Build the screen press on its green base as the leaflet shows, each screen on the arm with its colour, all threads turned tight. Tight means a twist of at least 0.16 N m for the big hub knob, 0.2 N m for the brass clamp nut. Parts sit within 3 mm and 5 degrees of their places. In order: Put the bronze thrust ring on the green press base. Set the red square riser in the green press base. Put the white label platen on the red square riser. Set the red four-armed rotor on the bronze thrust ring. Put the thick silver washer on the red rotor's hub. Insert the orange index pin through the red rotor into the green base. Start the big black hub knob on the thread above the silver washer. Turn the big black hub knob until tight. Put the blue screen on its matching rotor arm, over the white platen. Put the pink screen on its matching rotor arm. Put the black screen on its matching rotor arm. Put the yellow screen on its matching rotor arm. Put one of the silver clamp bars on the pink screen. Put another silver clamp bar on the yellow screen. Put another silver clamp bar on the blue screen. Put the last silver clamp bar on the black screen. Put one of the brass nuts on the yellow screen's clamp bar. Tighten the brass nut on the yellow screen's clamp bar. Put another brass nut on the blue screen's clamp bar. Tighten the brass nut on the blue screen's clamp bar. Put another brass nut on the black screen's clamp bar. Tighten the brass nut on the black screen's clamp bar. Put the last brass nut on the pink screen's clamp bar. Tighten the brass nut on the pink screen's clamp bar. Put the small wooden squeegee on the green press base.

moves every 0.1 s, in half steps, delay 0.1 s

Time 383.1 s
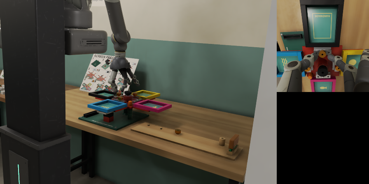C513 R478579617500600500555500583031t500472676i530623659m500526678r470624657e454422577

R498500501501390502500
R499500498501388502500e538496489
R499500498500388500500
R498500499500388500500
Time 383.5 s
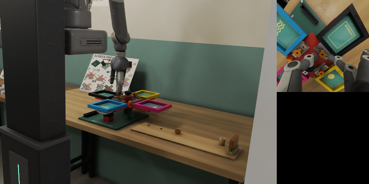C513 R478579617500600500472500596031t500472676i530623659m500526678r470624657e463422575

R500500500500390500500
R501500498500390500500
R499500498500390500500
R498500499500390500500
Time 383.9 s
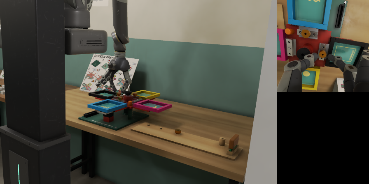C513 R478579617500600500408500540031t500472676i530623659m500526678r470624657e472422572

R499500498500388500500
R502500499500388500500
R502500499500390500500
R501500498500390500500
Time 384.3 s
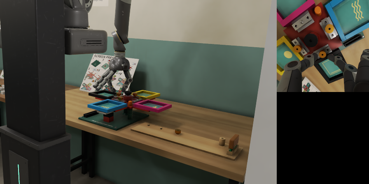C513 R478579617500600500410500456031t500472676i530623659m500526678r470624657e481423569

R501500498500390500500
R500512500500434500500
R500528500500492500500t500503500i500502498m500498500
R498526501500514500500t500506500m500495500
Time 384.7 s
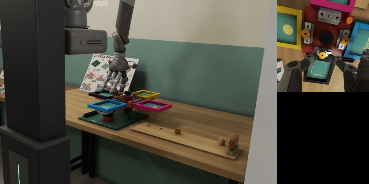C513 R478581616500600500452500412031t500472676i530623659m500526678r470624657e489426566

R500510500500510500500
R499500498t500506500m500495500
Rt500501499m500495500
Rt500504499m500497499
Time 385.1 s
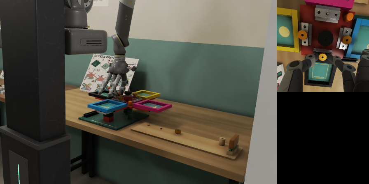C513 R478583616500600500447500415022t500476677i530622660m500521678r470624657e488428568

Rt500514495i500500499m500482493r500496503
Rt500524490i500497503m500468484r500493506
Rt500529486i500494505m500461478r500492506
Ri500493505m500462479r500492506
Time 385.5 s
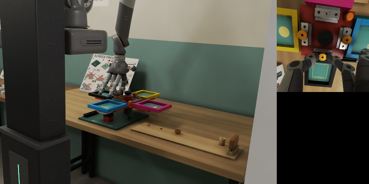C513 R478583616500600500447500415018t500477676i530618663m500519678r470619661e488428568

Rt500528487i500492506r500492506
Ri500493505m500461479r500492505
Ri500493504r500492505
Ri500496502r500492505
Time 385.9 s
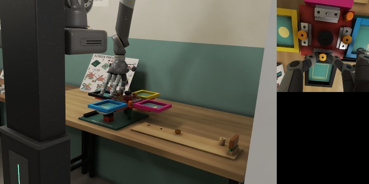C513 R478583616500600500447500415018t500478676i530610669m500519677r470609669e488429568

R500498500500512500500i500496502r500492505
R500498500500528500500i500494503r500492505
R500498500500536500500i500493504r500494503
R500498500500538500500
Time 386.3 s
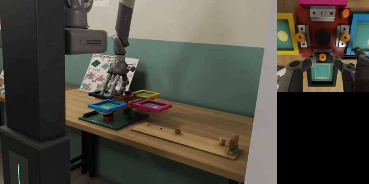C513 R478583616500600500436500423018t500478676i530603673m500519677r470600674e488428568

R499498498502540499500i500495502r500498501
R499498498502540499500i500497501r500497501e477492507
R500498500500532500500
R500500500500498500500i500498501
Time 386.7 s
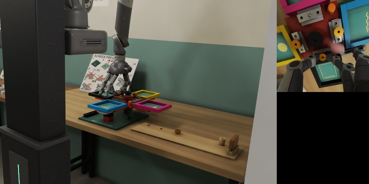C513 R478583616500600500417500444018t500478676i530597675m500519677r470596676e484427570

hold
hold
hold
hold
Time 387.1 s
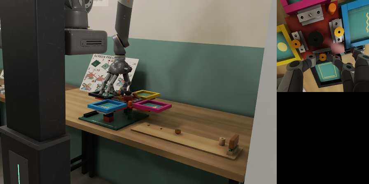C513 R478583617500600500419500441018t500478676i530595676m500519677r470594676e484427570

R499498498500520500500
R499498498500538500500
R498498501499542498500
R498498499499544498500
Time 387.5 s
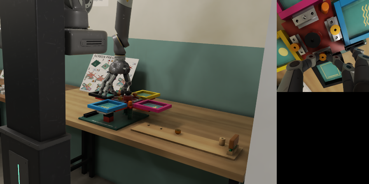C513 R478583617500600500410500456018t500478676i530595676m500519677r470594676e483427570

R499498498500544500500
R499498498500540500500
R499498498500526500500
hold
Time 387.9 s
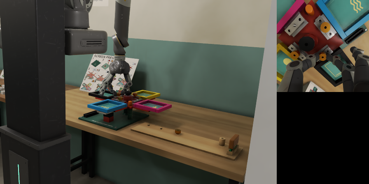C513 R478583617500600500401500483019t500478676i530595676m500519677r470594676e480426571

hold
Rt500522491m500469485
Rt500507497m500489496
Rt500499500m500501500
Rt500498500m500502500
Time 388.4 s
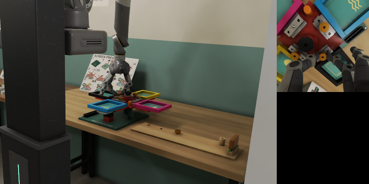C513 R478583617500600500401500485020t500476676i530595676m500520678r470594676e480426571

Rt500498500m500503500
Rt500497500m500503500
Rt500495500i500514492m500505500r500515492
Ri500519489r500517491
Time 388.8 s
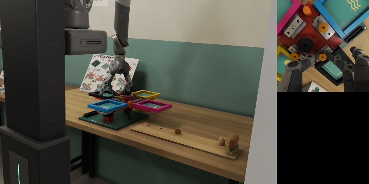C513 R478583616500600500401500486028t500473676i530595676m500524678r470595676e479426571

Rt500498500i500523486r500517490
Ri500516489r500516489
R501494502500502500500i500510492m500501500r500513490
R500464500500508500500i500505495r500509493
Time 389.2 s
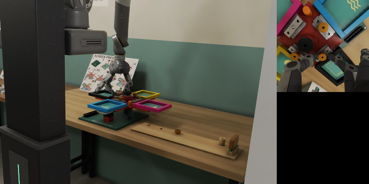C513 R478583616500600500401500486034t500470676i530620661m500527678r470618662e479426571

R503434497500516500500i500503497
R522428477500532500500r500503497
R545446454500546500500
R563474436500552500500
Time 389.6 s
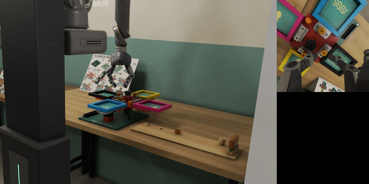C513 R481570613500600500400500505034t500470676i530624657m500528678r470624658e479417565

R573498427500552500500
R574510426500552500500
R573512427498552501500
R574512424498552501500
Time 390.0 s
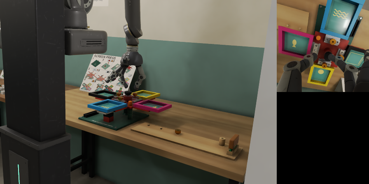C513 R497570598501600500410500544034t500470676i530624657m500528678r470625657e484411557

R574512424500552500500
R574510426500550500500
R572512425500550500500
R572512425500552500500
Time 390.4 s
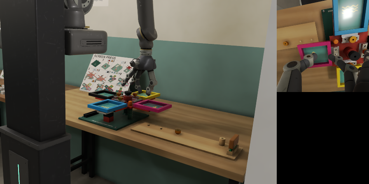C513 R514572581500600500434500576034t500470676i530624657m500528678r470625657e493412550

R574512424500552500500
R574510426500552500500
R573510427499552498500
R572512425499552498500
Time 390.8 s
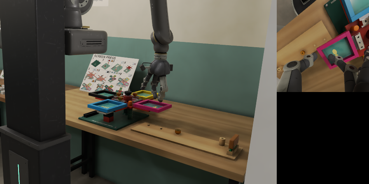C513 R530575565500600500470500595034t500470676i530624657m500528678r470625657e503413541

R572514425500552500500
R571524427500550500500
R566540433500550500500
R547562453500550500500
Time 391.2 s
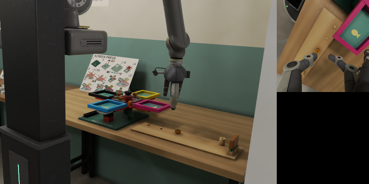C513 R546580549500600500510500600034t500470676i530624657m500528678r470625657e512417532

R528578473499548498500
R513572488499534498500
R501554498499520498500
R498528501
